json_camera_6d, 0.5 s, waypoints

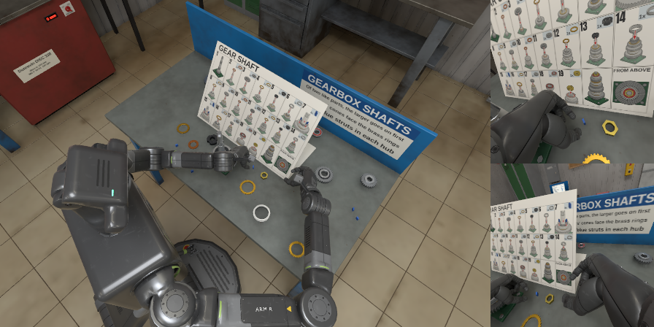R 171 45 1096, -55 -4 83, 64 -67 39, 18, tips 15 24 124, 15 70 125, 6 44 74, -10 40 66, -22 39 59. L 13 0 1253, 35 51 79, -11 86 -50, 9, tips 15 -29 125, 15 -64 125, 6 -44 75, -10 -40 66, -21 -39 59. Base. Camera 1924, -1 -51 -86
{"right": {"position": [0.171, 0.045, 1.096], "rotation": [-0.540, -0.745, -0.392, 0.639, -0.665, 0.387], "gripper": 0.018, "thumb": [0.015, 0.024, 0.124], "index": [0.015, 0.070, 0.125], "middle": [0.006, 0.044, 0.074], "ring": [-0.010, 0.040, 0.066], "little": [-0.022, 0.039, 0.059]}, "left": {"position": [0.013, 0.000, 1.253], "rotation": [0.930, -0.089, -0.356, -0.110, 0.858, -0.501], "gripper": 0.009, "thumb": [0.015, -0.029, 0.125], "index": [0.015, -0.064, 0.125], "middle": [0.006, -0.044, 0.075], "ring": [-0.010, -0.040, 0.066], "little": [-0.021, -0.039, 0.059]}, "base": [0.000, 0.000, 0.000]}

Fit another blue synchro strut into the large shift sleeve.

{"right": {"position": [0.170, 0.045, 1.096], "rotation": [-0.540, -0.745, -0.392, 0.638, -0.666, 0.386], "gripper": 0.018, "thumb": [0.015, 0.024, 0.124], "index": [0.015, 0.069, 0.125], "middle": [0.006, 0.044, 0.074], "ring": [-0.010, 0.041, 0.066], "little": [-0.021, 0.040, 0.059]}, "left": {"position": [0.034, 0.004, 1.291], "rotation": [0.930, -0.089, -0.356, -0.110, 0.858, -0.501], "gripper": 0.010, "thumb": [0.015, -0.029, 0.124], "index": [0.015, -0.064, 0.125], "middle": [0.006, -0.044, 0.075], "ring": [-0.010, -0.040, 0.067], "little": [-0.021, -0.039, 0.059]}, "base": [0.000, 0.000, 0.000]}
